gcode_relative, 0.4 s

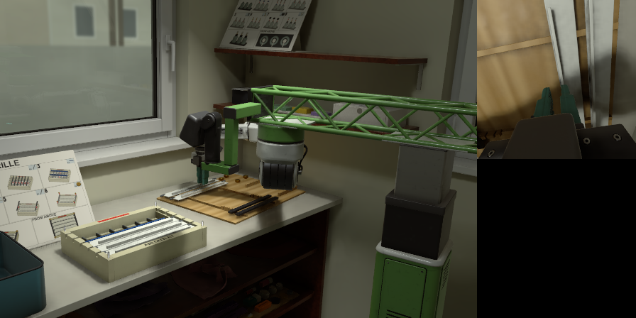R 860 -331 73, 0 0 -100, 100 -9 0, 16. Base. Camera -322 1280 678, 51 -82 -25, -84 -54 3

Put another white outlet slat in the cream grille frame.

G91 G1 X7.4 Y-17.7 Z-5.2
